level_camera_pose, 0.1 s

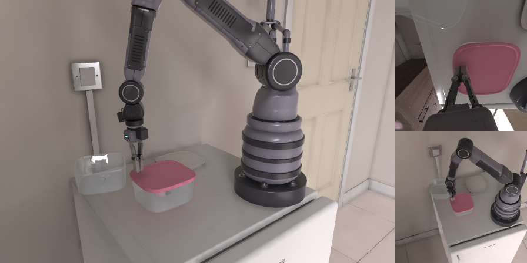R -160 317 704, 1 100 0, 63 -1 77, 0. Camera 1268, 0 30 95, 100 1 0
R460579426501600500563499577000

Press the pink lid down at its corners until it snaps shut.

R462581431501600500563499577000
